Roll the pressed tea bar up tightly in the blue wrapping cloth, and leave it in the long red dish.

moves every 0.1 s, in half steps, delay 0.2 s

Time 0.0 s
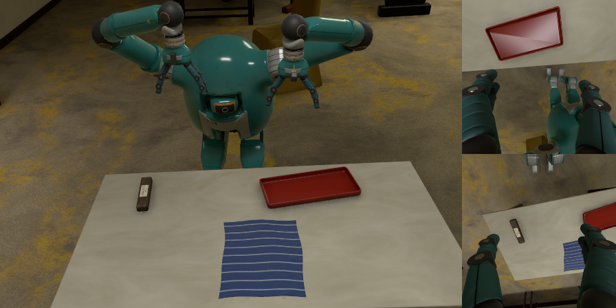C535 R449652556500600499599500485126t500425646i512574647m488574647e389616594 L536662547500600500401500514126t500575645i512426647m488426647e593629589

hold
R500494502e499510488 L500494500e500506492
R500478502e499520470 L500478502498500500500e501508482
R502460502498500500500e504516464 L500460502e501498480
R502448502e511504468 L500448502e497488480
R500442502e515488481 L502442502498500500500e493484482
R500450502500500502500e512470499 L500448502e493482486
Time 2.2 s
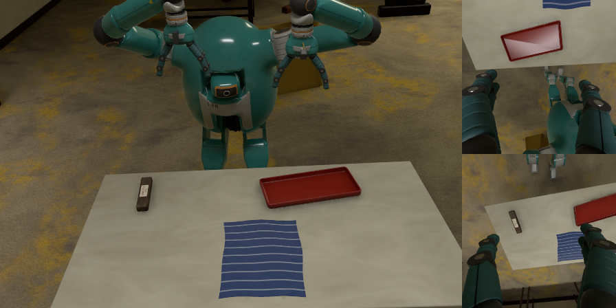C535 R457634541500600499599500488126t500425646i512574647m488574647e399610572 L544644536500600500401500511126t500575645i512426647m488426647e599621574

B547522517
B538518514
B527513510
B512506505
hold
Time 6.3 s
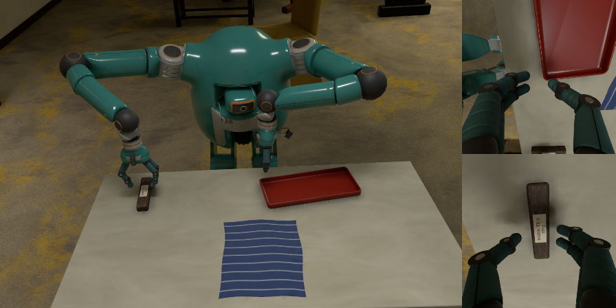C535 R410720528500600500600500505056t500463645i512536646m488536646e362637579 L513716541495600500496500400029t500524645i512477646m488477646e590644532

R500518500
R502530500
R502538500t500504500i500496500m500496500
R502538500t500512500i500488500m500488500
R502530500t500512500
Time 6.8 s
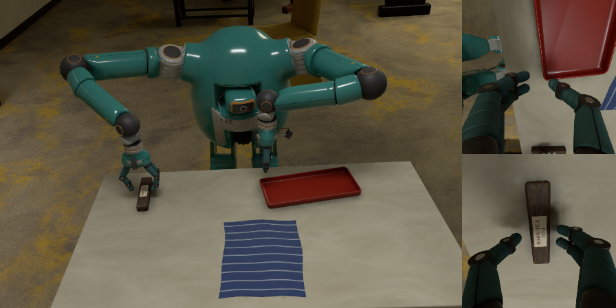C535 R410726528500600500600500506055t500463645i512535646m488535646e362639577 L513716541495600500496500400030t500524645i512477646m488477646e590644532

R500516502t500512500i500488500m500488500
R500504500t500501500i500499500m500499500
R500498500t500505498i500497499m500497499
R504494500500498500500t500510496i500494498m500494498
R514474499500492500500t500512496i500492498m500492498
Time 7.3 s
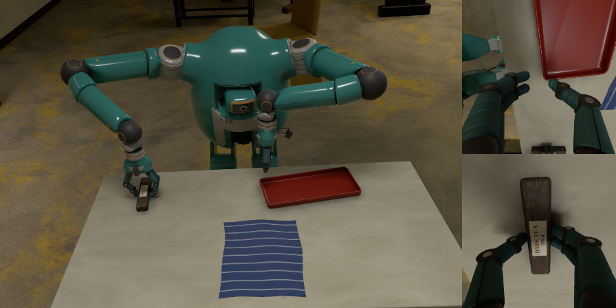C535 R410730528500600500600500506036t500473646i512526647m488526647e362641576 L513716541495600500496500400030t500524645i512477646m488477646e590644532

R528452495500484500500t500513496i500490497m500490497
R550442492500470500500t500512497i500489497
R573444489500456500500m500490497
R587456486500446500500
R593466484500442500500e543500430
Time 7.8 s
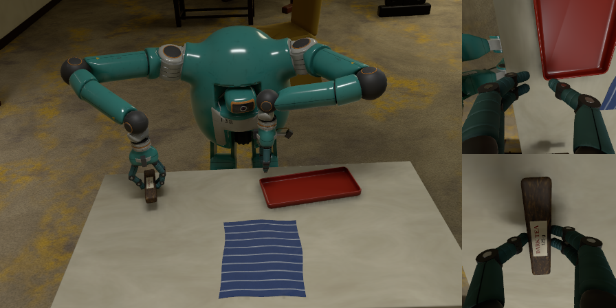C535 R421719527500600500596500528032t500475645i512525646m488525646e365639571 L513716541495600500496500400030t500524645i512477646m488477646e590644532

R595474484500440500500e551502426
R597480484500440500500e561504425
R599486484500442500500e567506427
R597490484500444498500e571506433
R599494484500442498500
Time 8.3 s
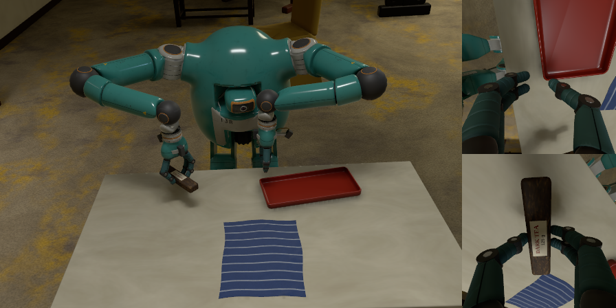C535 R448712522500600500566500575032t500475645i512525646m488525646e381640551 L513716540495600500496500400030t500524645i512477646m488477646e590644532

R597498484500442500500
R597500482498442500500 L500498500
R593504484498446500500
R571506489500458498500
R544506494500472498500e539502484
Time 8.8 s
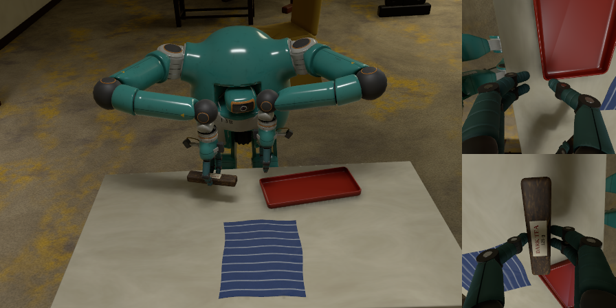C535 R475712518500600500517500599032t500475645i512525646m488525646e404644535 L513716541495600500496500400030t500524645i512477646m488477646e590644532

R522502497500486500500
R506500498500496500500
hold
hold
hold
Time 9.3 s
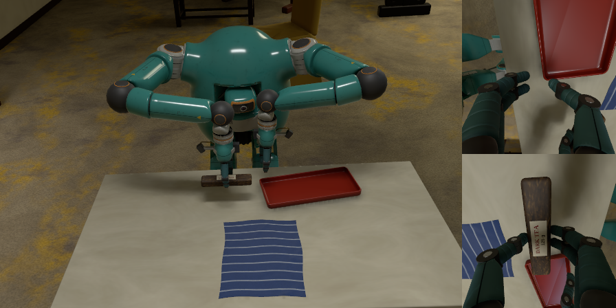C535 R481713517500600500503500600032t500475645i512525646m488525646e409644533 L513716541495600500496500400030t500524645i512477646m488477646e590644532

B506503500
B517508500
B529513499
B539518499
B547521499
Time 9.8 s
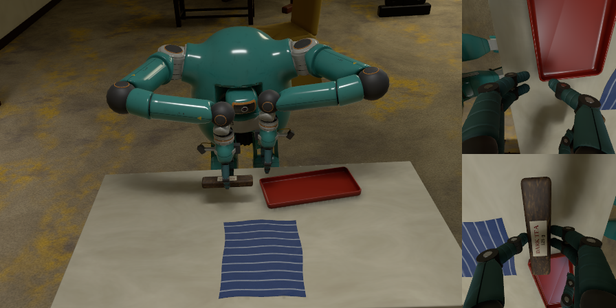C535 R484712511500600500504500600032t500475645i512525646m488525646e412644526 L516715534495600500496500400030t500524645i512477646m488477646e592644525

B552524499
B555526498
B556526498
B553524499
B549522499
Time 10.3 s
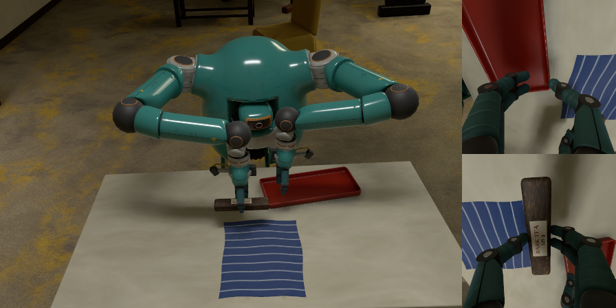C535 R495713481500600500504500600032t500475645i512525646m488525646e423644498 L528716504495600501495500400030t500524645i512477646m488477646e604644495

B542519499
B533515499
B522510500
B510505500
hold
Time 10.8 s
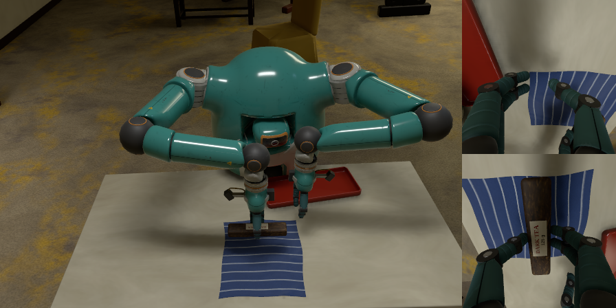C535 R504713459500600501504499600032t500475645i512525646m488525646e432644476 L536716482495600501495501400030t500524645i512477646m488477646e612644473

hold
hold
hold
hold
hold
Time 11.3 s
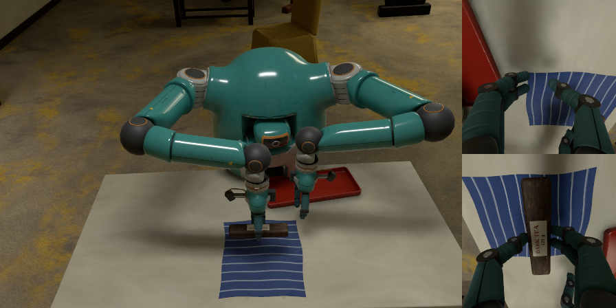C535 R503713459500600500504500600032t500475645i512525646m488525646e432644476 L536716482495600500495500400030t500524645i512477646m488477646e612644473

hold
R502512498
R506528496
R508546498
R506558496
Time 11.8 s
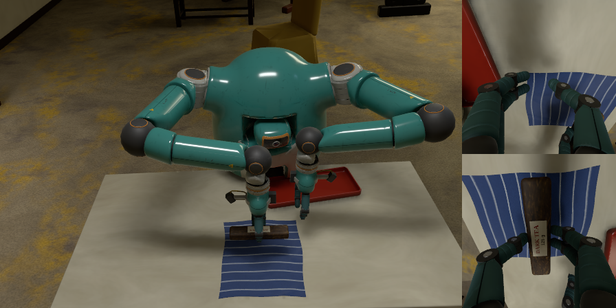C535 R504716459500600500504500600032t500475645i512525646m488525646e433646475 L536716482495600500495500400030t500524645i512477646m488477646e612644473

R504558498
R502546498t500509497i500493498m500493498
R500530500t500503499i500497499m500498499
R500518500t500499500i500501500m500501500
R500508500t500498500i500502500m500502500
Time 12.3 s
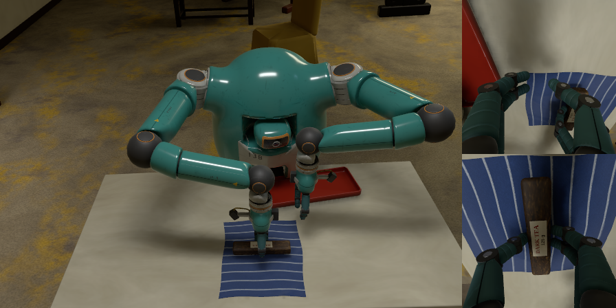C535 R505729458500600500504500600033t500475645i512525646m488525646e435654475 L536716482495600500495500400030t500524645i512477646m488477646e612644473

Rt500497500i500503500m500503500
R500500500t500496500i500504500m500504500
Rt500492500i500507500m500507500
hold
hold
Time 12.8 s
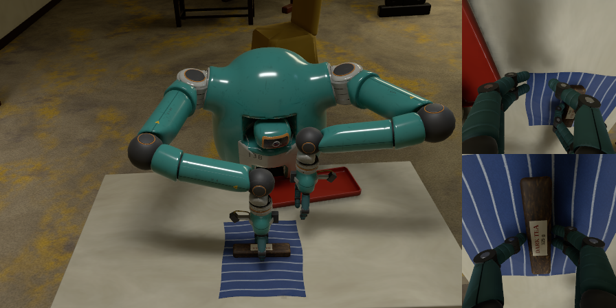C535 R505730458500600500504500600044t500469645i512530646m488530646e435655475 L536716482495600500495500400030t500524645i512477646m488477646e612644473

R500490500 L494502500
R498480502 L484504501
R493468512 L474508501
R487464525500500498500t500504500i500496500m500496500 L466512500
R478470545t500511500i500489500m500489500e465474512 L464516500
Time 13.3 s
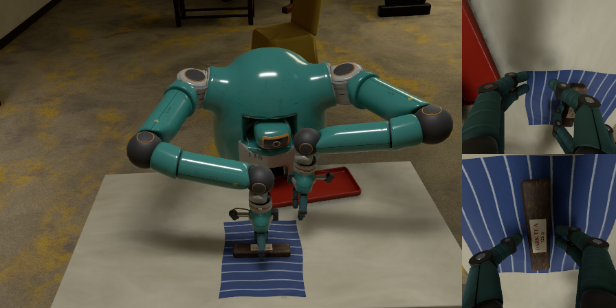C535 R505726459500600500504500600052t500465645i512534646m488534646e433653475 L533717482495600501495500400030t500524645i512477646m488477646e609645471

R469482561500502498500t500503500i500498500m500498500 L464520500
R465496566500502496500t500502500i500498500m500499500 L466524500
R465512568500500496500t500505500i500496500m500496500 L470528501
R467524563t500505500i500496500m500496500 L478532501
R472532555500500498500t500505500i500496500m500496500 L484534501
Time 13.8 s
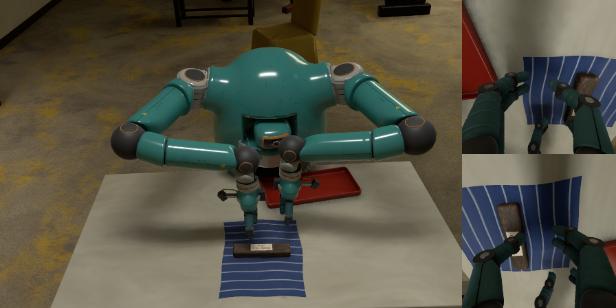C535 R496723475503600499505501600040t500471645i512528646m488528646e422650480 L523723482495600501495500400030t500524645i512477646m488477646e598650467

R482532537m500499500 L490528502
R489526520500500498500t500507498i500495499m500495499 L496518500
R496516508t500501500i500499500m500499500 L500510500
Rt500505498i500496499m500496499
Rt500497501i500501501m500500501
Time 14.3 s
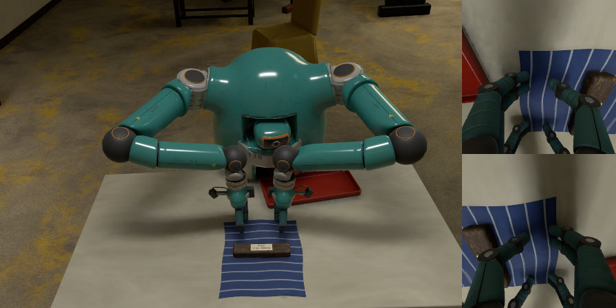C535 R492730484505600499505501600026t500479644i512522646m488523646e416654483 L521729482495600501495500400030t500524645i512477646m488477646e596655467

hold
Rm500501501
R500504498 L500504500
R500506494502500500500 L500508500
R500508496 L500510500498500502500
R500510498 L500510500
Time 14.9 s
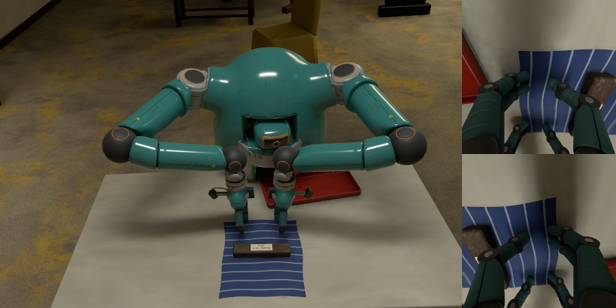C535 R492730484505600499505500600029t500476645i512523647m488523647e417655483 L521730482495600501495500400030t500524645i512477646m488477646e595656467

R500510500 L500508498500500500500
L500506498
R498508498 Li500499501
R498506498t500503500i500497500m500496500 L500504498t500496500i500502501m500504500
R498504496t500504500m500495500 L500504496i500503501
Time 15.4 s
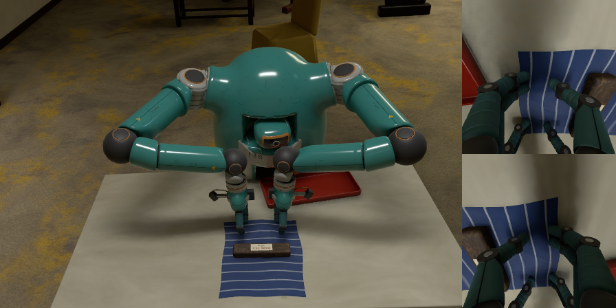C535 R492731483505600500505500600029t500476645i512522646m488523647e417655483 L521730483495600500495500400030t500524645i512478646m488477646e596656467

R498504492i500496500m500495500 L500504492t500495500m500504500
R498504492t500504501i500496501m500495500 L500504490t500495500i500503501m500504500
R498504492t500504501m500495500 L500504490t500495500i500503501m500504500
R498504492t500504501i500496501m500495500 L500504490t500495500i500504500m500504500
R498504492t500505500i500496500m500495500 L500504490t500495500i500504500m500504500
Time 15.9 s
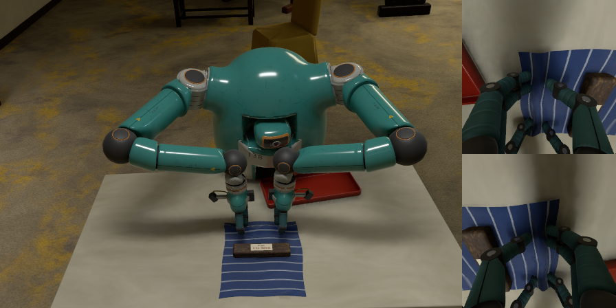C535 R492731482505600500505500600017t500482645i512518646m488516647e417655483 L521730481495600500495500400019t500518645i512481646m488483646e596656467

R498506492t500505500i500495500m500495500 L500504490t500495500i500504500m500504500
R498504492t500505500i500496500m500495500 L500504492t500496500i500503501m500504500
R498504494t500504501i500496501m500495500 L500504494t500496500i500503501m500504500
Rt500504501i500496501m500495500 L500506494t500496500i500503501m500504500
R500506498t500504500i500496500m500495500 Lt500496500i500503500m500505500
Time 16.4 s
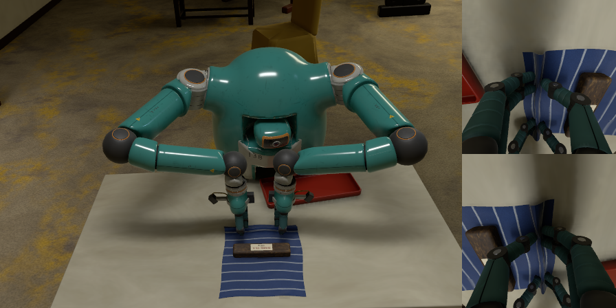C535 R492731480505600500505500600003t500490645i512511646m488509647e417655483 L521730479494600500495500400006t500511645i512487646m488488646e596656467

Rt500506500i500495500m500495500 L500504498t500496500i500503501m500505500
Rt500505500i500495500m500494500 Lt500496500i500503501m500505500
R498504502t500505500 L500506500t500496500i500503501m500505500
Rt500500499i500495500m500497499 Lt500496500i500504501m500505500
Rt500503498i500496499m500496498 Lt500495500i500504501m500506500
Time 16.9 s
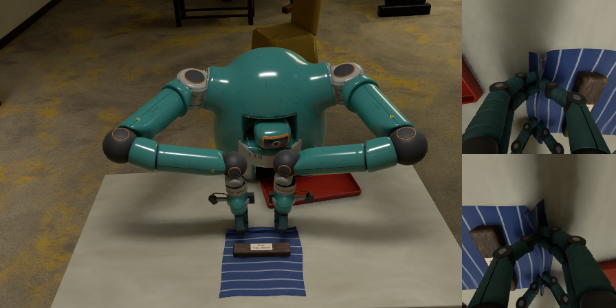C535 R492731479505600500505500600000t500493647i512506647m488505648e417654483 L520730478494600500495499400000t500506646i512492646m488494647e596656467

Rt500511495i500493497m500490496 Lt500500499i500505500m500502499
Rt500519491i500488494m500485493 Lt500500499i500506500
Rt500525487i500484491m500480490 Lt500493497i500504498m500507497
Lt500484494i500509496m500513495
Lt500477488i500514492m500518491
Lt500476487i500516492m500520490
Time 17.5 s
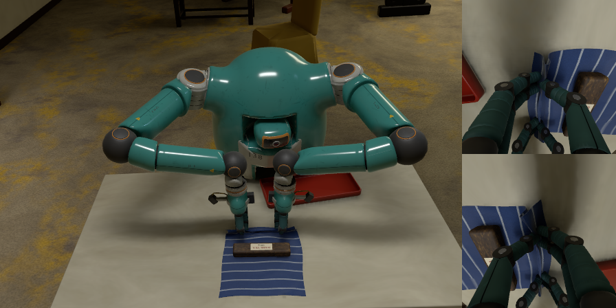C535 R492731479505600500505500600000t500494646i512504647m488504648e417655483 L520730479494600500495500400000t500507646i512495647m488495647e596656467

hold
L502506502t500477487i500516492
R498504500502500500500 L502504500502500500500
R498498496506500500500 L500500496506498498500
R499488488512498501500 L500490490512498499500
R499476480518496499500 L501478482518498499500
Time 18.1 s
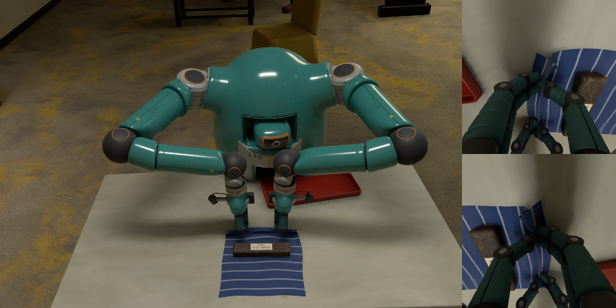C535 R492731479505600501505499600000t500494646i512505647m488504648e417654483 L520730478494600500495500400000t500505646i512496646m488495647e596656467

R499472474522496499500 L499472472522496499500
R500472466524498499500 L500474464524496497500
R500474458526498499500 L500476458528498497500
R500478454528500499500 L498480456528500499500
R500482454528500499500 L498484454528500499500
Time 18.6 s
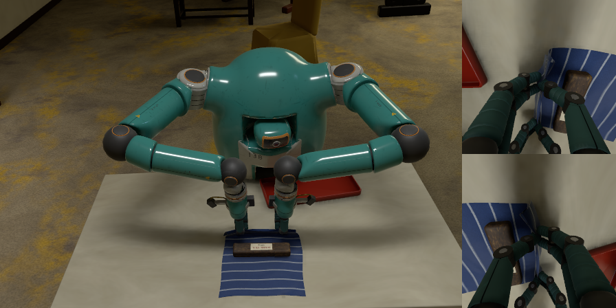C535 R492724472506598520502480598000t500494646i512505647m488504648e419652481 L520723472496598520498520402000t500505646i512496646m488495647e596654467

R500488454528500497500 L500490454528500499500
R500498454528500499500 L500498456528500499500
R500508456528500499500e553518478 L498508456528500499500
R500512460526500499500 L498512458526500499500
R500514464522500499500 L500516464522500499500
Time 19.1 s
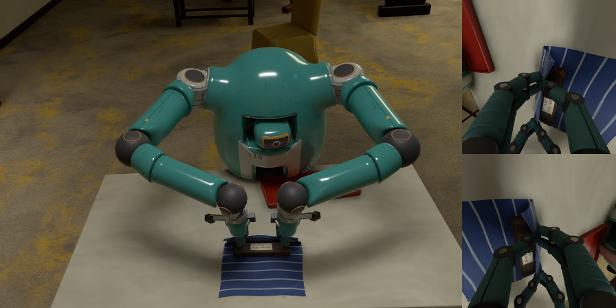C535 R491721461506588546502453588000t500494646i512505647m488504648e431656476 L520720460496589546498546411000t500505646i512496646m488496647e588658465

R499516468520500499500t500521487i500485492m500482490 L499518470520498499500t500479488i500514493m500517491
R499516474516500501500t500510493i500495496m500493495 L501518476516498499500t500490493i500505496m500507495
R499514482510500500500t500494498i500508499m500507498 L501514482510500498500t500506498i500492499m500493498
R500508490506500500500t500486500i500514500m500514499 L500508490506500498500t500514500i500485501m500486500
R500504496t500484501i500515501m500516500 L498502496t500516501i500484502m500484501
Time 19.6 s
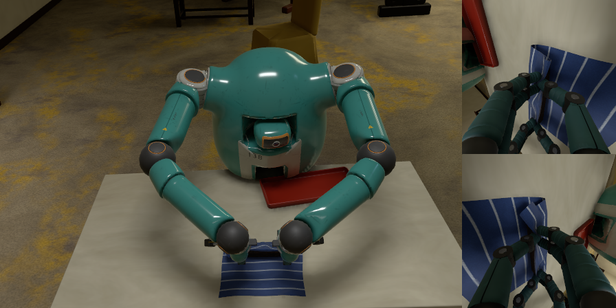C535 R491725452507577563501437577000t500494645i512505646m488505647e444662473 L520724452496578563498563422000t500506645i512496646m488495647e575664466

R500500498t500489501i500510501m500511501 L500500496498500500500t500511501i500490501m500489501
R500492494496500500500t500496500i500504500m500505500 L500492494496500500500t500504500i500496500m500496500
R499480488490500500500i500501500m500501500 L500480490490500500500
R501472488484500501500t500494500i500507500m500507500 L501472486484500501500t500506500i500494500m500494500
R502470496478502501500t500485500i500515500m500515500 L500470492478500503500t500511500i500489500m500488500
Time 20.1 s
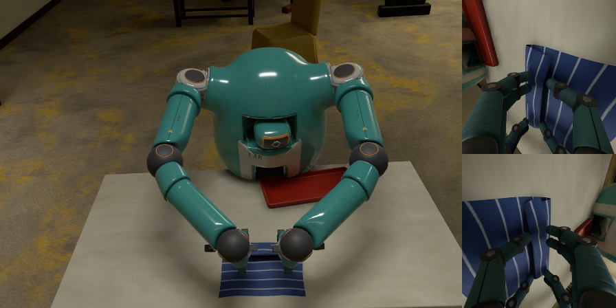C535 R491724451507577563501437577023t500479645i512519646m488519646e445661473 L520723450496578563499563422023t500521645i512481647m488481647e575663465

R508474506472500501500t500481500i500520500m500519500e452460508 L500474502474500503500
R513486521468500503500i500515500m500515500e449462512 L501480514468500505500i500493500m500493500
R521498531466500502500e455472514 L501486524466498506500
R527504529466500500500e465478512 L501490528466498506500t500501500
R529510527466500500500 L503496530466500504500
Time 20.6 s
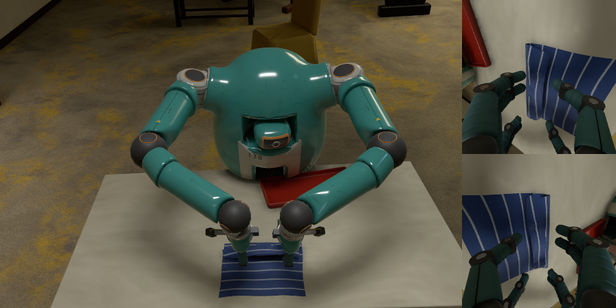C535 R493718452506591541502459591060t500461645i512538647m488538647e433652475 L520717450494591541497541409044t500531645i512470647m488469647e589654465

R529514523466500500500 L503498530466500504500
R529512519466500500500 L503496528466500506500
R527514517470500501500 L503500530468500507500
R521512513478500501500 L503502528472498507500
R512506507488500499500 L501502520478500505500
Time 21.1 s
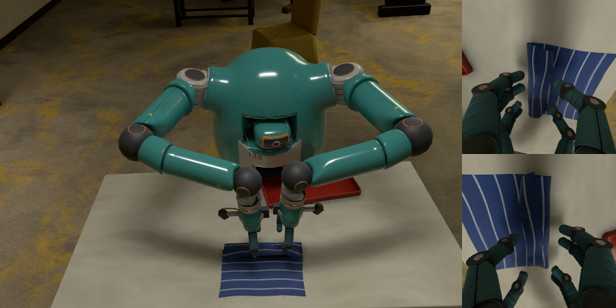C535 R502721458505599509502491600063t500459645i512540646m488540647e430648476 L521716457489599508497508400046t500532645i512469647m488469647e601648468

R504502502494500500500 L501502512486500501500e506488502
hold
hold
L500500500500500500500
R502500500 L500500500
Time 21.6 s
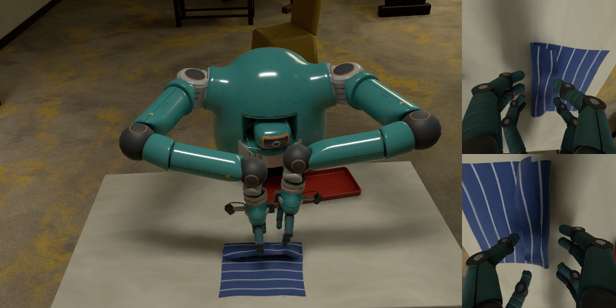C535 R504722459505600500502500600063t500459645i512540646m488540647e430648476 L521716461486599493498493400046t500532645i512469647m488469647e603646469

hold
R500504500 L500500500498500500500
R500512498 L500500500492500500500
R500522496500502500500t500507500i500493500m500493500 L500498500484502501500
R500530496t500512500i500488500m500488500 L500496502474502501500
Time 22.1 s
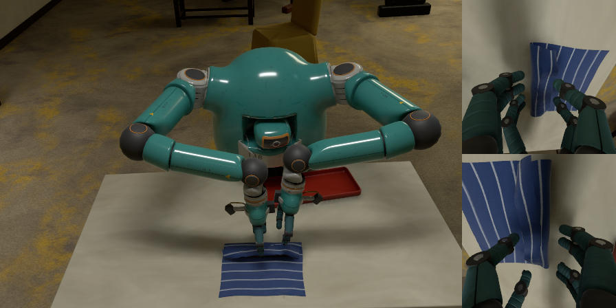C535 R504723459505600500502500600063t500459645i512540646m488540647e431649476 L521716460486599492498491400046t500532645i512469647m488469647e603646469

R500532496t500512500i500488500m500488500 L498496502468500501500
R500524496t500512500i500488500m500488500 L496496504466500502500
R500512498t500512500i500488500m500488500 L498496504468502503500
Rt500504499i500497499m500497499 L498498504472502501500
Rt500510497i500492498m500492498 L498502504478500501500e482504495
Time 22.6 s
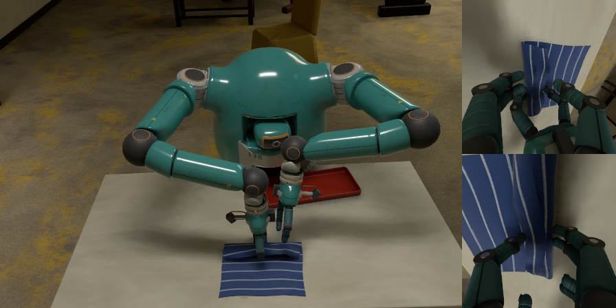C535 R504730458505600500503499600038t500472646i512528647m488528647e432653476 L520715460485593466498465406046t500532645i512469647m488469647e601645468

R500504498506500500500t500516494i500487496m500487496 L498504504482500501500
R500500496516500499500 L500504504486500499500
R500498494526500499500e514504495 L500506506488500499500
R500496492532500499500 L498506506488500501500
R502494492534500498500t500516496 L500506504486500501500
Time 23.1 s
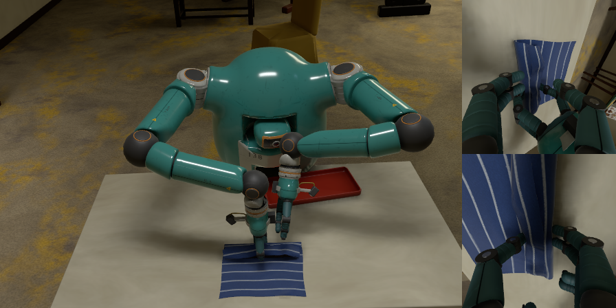C535 R504729457506599508503491600037t500473645i512528647m488527647e433653475 L520715461485585449497448415046t500532645i512469647m488469647e597648467

R502492494536500498500 L498506506486500499500
R500492492536500498500 L498506506488500499500
R500492492536500500500 L498506504488500501500
R502494492536500500500 L500506504488500501500
R502494492534500498500 L500508502488500499500e482510497
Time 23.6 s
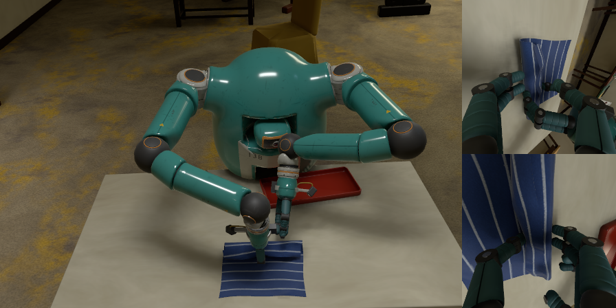C535 R504728456507591541503459591037t500473646i512528647m488527647e442659473 L519717462484577439498438422046t500532645i512469647m488469647e593652466

R500494492534500498500 L498514496490500500500e486510497
R500496494530500499500i500487497 L499520488492500500500e494514500
R500498496522500499500 L499526484494500502500e500518500
R500498496514500501500 L499526482496500502500t500493500i500507500m500507500
L501520486498500500500t500488500i500512500m500512500
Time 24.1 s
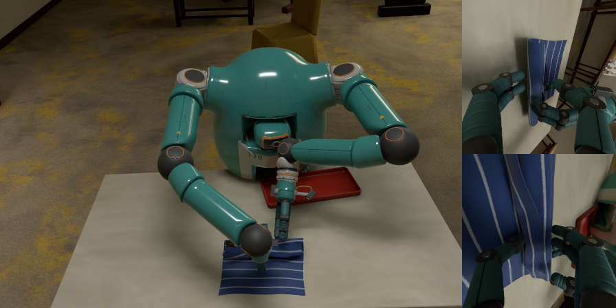C535 R504726455508574567502432574037t500473646i512527647m488527647e456665472 L519721461484571432498431428046t500532645i512469647m488469647e591656466

L500510490t500488500i500512500m500512500
Lt500488500i500512500m500513500
R498500500500500500500 L500502498t500498499i500502499m500503499
Lt500491497i500507498m500508498
Rt500515495i500488497m500488497 Lt500485494i500512496m500512496
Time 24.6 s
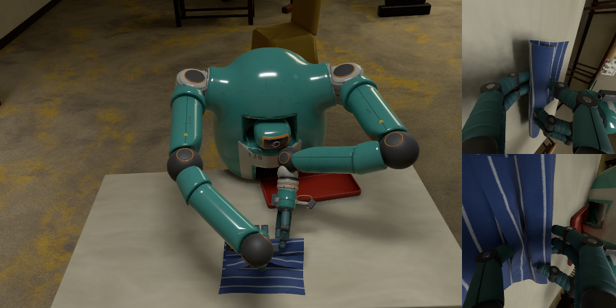C535 R504726455507571570502429571037t500472646i512527647m488527647e458666472 L519724458484570431498430429024t500521646i512480648m488480648e591657466

R500500500t500508497i500494498m500494498 Lt500483494m500513496
R500498500t500498499i500502499m500503499 Li500512496
R500496498t500493500i500506500m500507500 Lm500513496
R500492494t500493500i500507500m500508500
R501484488496500500500t500493500
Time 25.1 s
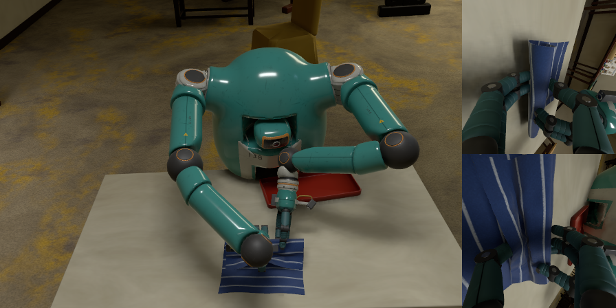C535 R504726455507571570502429571038t500471645i512527646m488527646e458666472 L519725458484570431498430429023t500520646i512480647m488480647e591658466

R501476484492500500500t500494500i500506500m500505500
R499472480488500499500t500493500i500507500m500507500 L500500500506500500500
R499474484484500501500t500495500e480466495 L500500498514500499500
R498482494476500501500e458462498 L500500494524500499500
R500490502470500501500e442464501 L500502492532500499500
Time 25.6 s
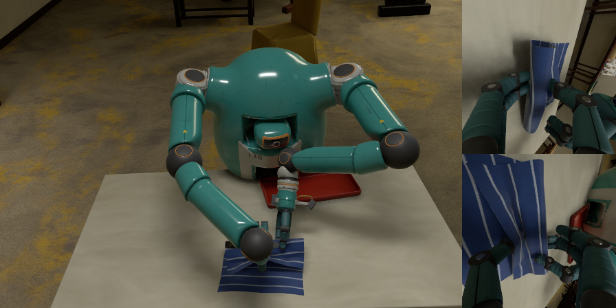C535 R504720450508575565502435576059t500461645i512537646m488537646e457660471 L519725458484573433498432427023t500520646i512480647m488480647e592656466

R500494508466500502500 L498502492534500500500
R500498510464500502500 L500502492536500498500
R500496508464500500500 L500498490536500498500
R500498510466500500500 L500502490536500500500e512478505
R500498510466500500500 L500502490536500500500
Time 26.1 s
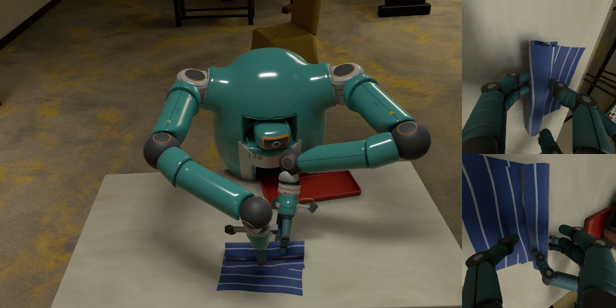C535 R504718451506592539503461592063t500459645i512539646m488540646e441651473 L519725456485590458497458410023t500520646i512480647m488480647e599650467

R500498510466500500500 L500500490536500498500t500486495i500511496m500512496
R498502510466502502500 L498502490536500498500t500494497i500504498m500504498
R500500508472500501500 L498500492532500499500t500506499i500494499m500494499
R500498506482500501500 L500500496524500499500t500511500i500489500m500489500
R500498504490500500500 L500500496514500499500t500513500i500488500m500488500
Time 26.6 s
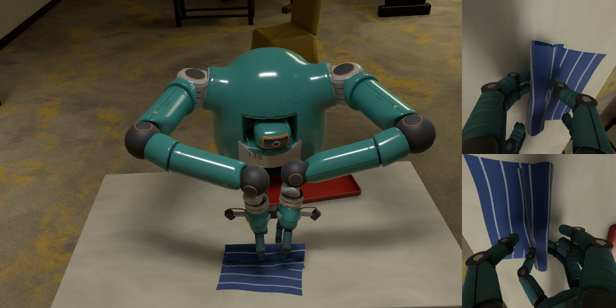C535 R504718452505600507503493600063t500459645i512539646m488540646e433645475 L519726454486599491497490401024t500521645i512480647m488480647e599648467

R500500500496500500500 L500502498506500500500t500508500i500492500m500493500
Lt500503500i500497500
hold
hold
hold
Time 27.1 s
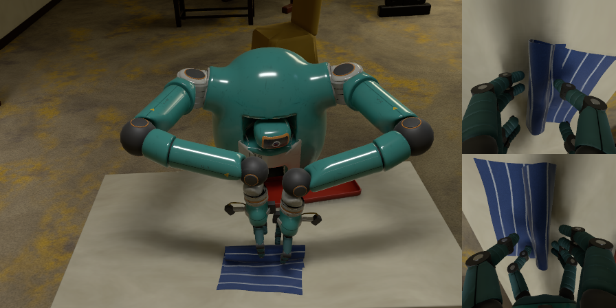C535 R504718453505600500503500600063t500459645i512539646m488540646e432644476 L519726454486599500497500400046t500532645i512469646m488469647e599649467

R500508500 L502490500
R500518500 L502478500
R500530500 L504466500
R498536496e506514498 L504460500500500498500
R498530490 L504468498
